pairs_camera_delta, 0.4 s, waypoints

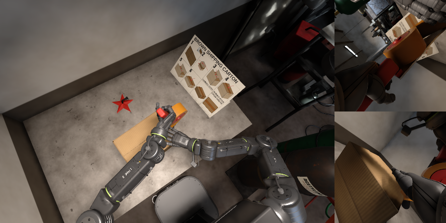R 20 150 882, -41 15 90, -79 -54 -27, 22, tips 45 88 63, 23 120 82, 2 125 90, -15 121 82, -33 105 70. L -19 -27 725, -33 -86 39, -94 28 -19, 0, tips 2 -20 104, 14 -29 75, 5 -27 70, -7 -21 67, -16 -23 67. Base. Camera 1821, 8 -34 -94

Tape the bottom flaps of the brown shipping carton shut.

R: position x=+30 y=+44 z=+20 rotation rx=-2.8 ry=+4.5 rz=-3.0 grip=+2 thumb thumb_x=+0 thumb_y=+0 thumb_z=+0 index index_x=+0 index_y=+1 index_z=-2 middle middle_x=+1 middle_y=+4 middle_z=-4 ring ring_x=+0 ring_y=+1 ring_z=+0 little little_x=+0 little_y=+0 little_z=+0 | L: position x=-50 y=+34 z=-9 rotation rx=+2.6 ry=+4.1 rz=-1.2 thumb thumb_x=+2 thumb_y=-4 thumb_z=+0 index index_x=+0 index_y=-1 index_z=-1 middle middle_x=+0 middle_y=+0 middle_z=-4 ring ring_x=+0 ring_y=+1 ring_z=-3 little little_x=+3 little_y=+1 little_z=-3 | base forward=+0 left=+0 turn_left=+0.0
